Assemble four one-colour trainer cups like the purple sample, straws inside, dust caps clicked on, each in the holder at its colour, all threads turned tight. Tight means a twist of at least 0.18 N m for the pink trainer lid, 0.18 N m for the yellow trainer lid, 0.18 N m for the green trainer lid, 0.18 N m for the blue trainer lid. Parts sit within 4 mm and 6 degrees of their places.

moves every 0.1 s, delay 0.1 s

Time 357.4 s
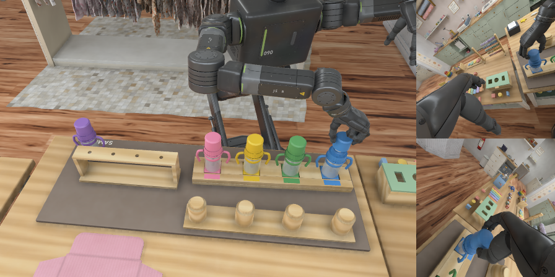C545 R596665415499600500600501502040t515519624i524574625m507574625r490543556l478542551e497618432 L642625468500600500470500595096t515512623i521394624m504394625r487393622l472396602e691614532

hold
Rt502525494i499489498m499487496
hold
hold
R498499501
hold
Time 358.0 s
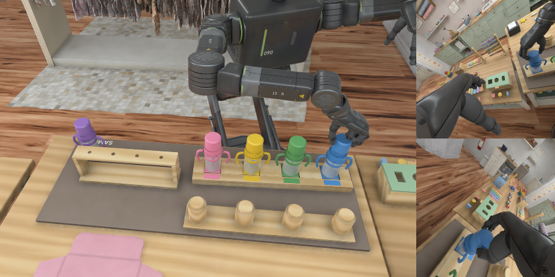C545 R597666415500600500600500502041t515518624i524574625m506574625r490543556l478542551e497619432 L642624468500600500470500595096t515512623i521394624m504394625r487393622l472396602e691614532

R499501501
R499503500
R499504500
R499505500
R499505501
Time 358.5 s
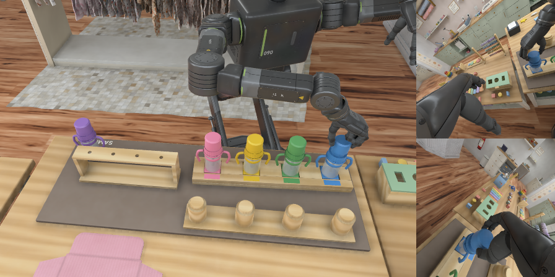C545 R597668415500600500600500502041t515518624i524574625m506574625r490543556l478542551e497619432 L642624468500600500470500595096t515512623i521394624m504394625r487393622l472396602e691614532

R499506501t503528493i498487498m500486496
R499508501t503531491i498485497m500484495
R499509500t503534489i498483496m500482494
R499509500t503535489
R499506501t503531491i498486497m500485495
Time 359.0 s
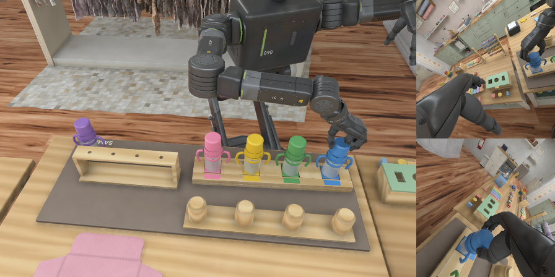C545 R597670415500600500600500502039t515519624i524573625m506574625r490543556l478542551e498621431 L642625468500600500470500595096t515512623i521394624m504394625r487393622l472396602e691614532

R498507501t503533490i498485497m500484495
R498508501t503532491
R499508500t503531491i498486497m500485495
Rt502530492i498487497m500486496
Rt502529492
R499507501
Rt502530492
R499505501t501516497i499494499m500493498
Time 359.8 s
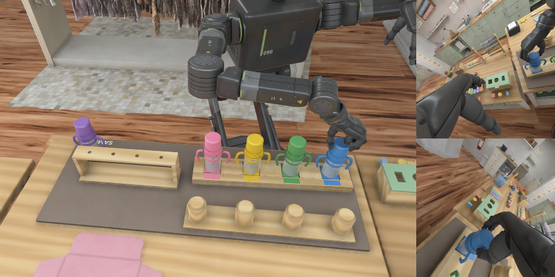C545 R597671415500600500600500502041t515517624i524573625m506574625r490543556l478542551e497622431 L642624468500600500470500595096t515512623i521394624m504394625r487393622l472396602e691614532

R499501501t500501500i500501500m500500501
R499499501t500499500m500501500
Rt500499500i500502500m500502500
R499495501t500499500i500502500m500502500
R499488501t500498500i500503500m500503500
R499474502t500493500i500507500m500508500r500498504l501498502e501486502
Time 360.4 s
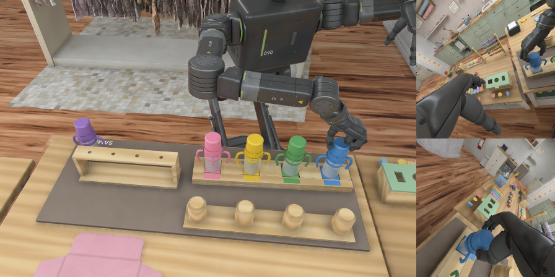C545 R597671415499600500600501502046t515515624i524576625m506576625r490543556l478542551e497621431 L643625468500600500470500595096t515512623i521394624m504394625r487393622l472396602e691614532

R498460505t500495500m501506500r500499503l500499503e498479504
R495453513t500497500r500497504l501498504e496475505
R491456525t500495500i500507500m500507500r500499505l500499505e489474507
R488463536t500493500i500509500m500508500l500500503
R486469545i500507500r500500504l500500503
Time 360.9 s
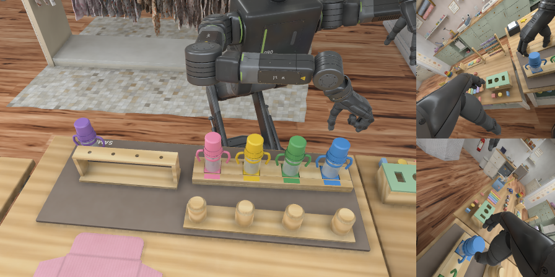C545 R595651422500600500600500502064t515507625i524586625m506586625r490540562l478539557e494609434 L643624468500600500470500595096t515512623i521394624m504394625r487393622l472396602e691614532

R485477549
R484482551r500500502e481482510
R484487550l501500501
R484491550r500500501
R487497541
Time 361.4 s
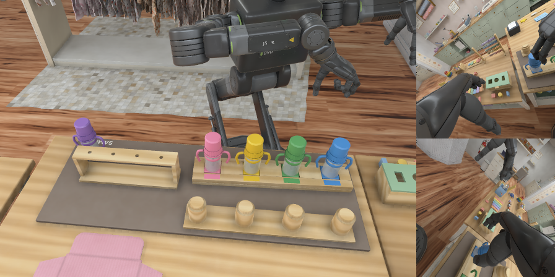C545 R587641447500600500600500502073t515502624i524591625m506590625r490540565l479539559e485600439 L642624468500600500470500595096t515512623i521394624m504394625r487393622l472396602e691614532

R491505528
R496509514
R498507505
R499503501
hold
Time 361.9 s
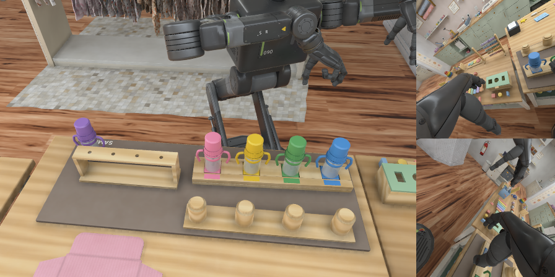C545 R584643457500600500600500502073t515502624i524591625m506590625r490540566l479539559e484600440 L642624468500600500470500595096t515512623i521394624m504394625r487393622l472396602e691614532

hold
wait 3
R498500500
hold
hold
hold
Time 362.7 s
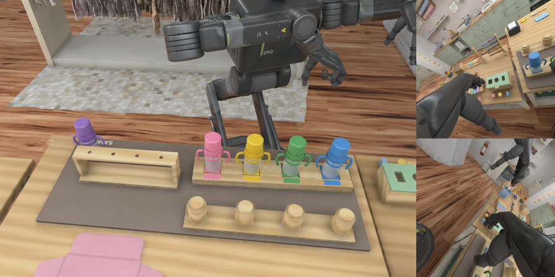C545 R584644457500600500600500502073t515502624i524591625m506590625r490540566l479539559e484600440 L642624468500600500470500595096t515512623i521394624m504394625r487393622l472396602e691614532

hold
hold
hold
hold
hold
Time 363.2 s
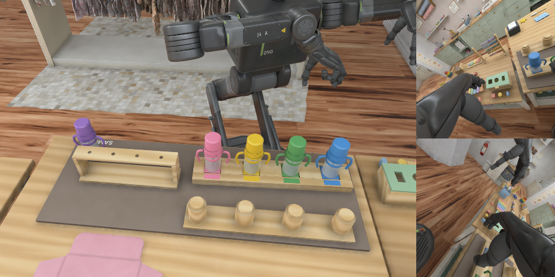C545 R584644457500600500600500502073t515502624i524591625m506590625r490540566l479539559e483600440 L642624468500600500470500595096t515512623i521394624m504394625r487393622l472396602e691614532

hold
hold
hold
hold
hold
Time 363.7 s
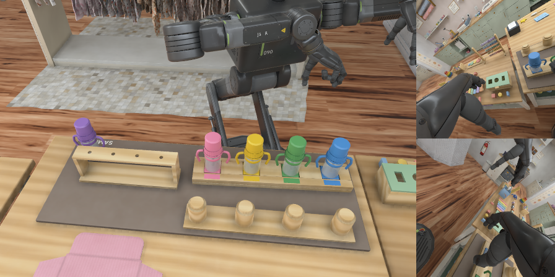C545 R584644456500600500600500502073t515502624i524591625m506590625r490540566l479539559e483600440 L642624468500600500470500595096t515512623i521394624m504394625r487393622l472396602e691614532

done
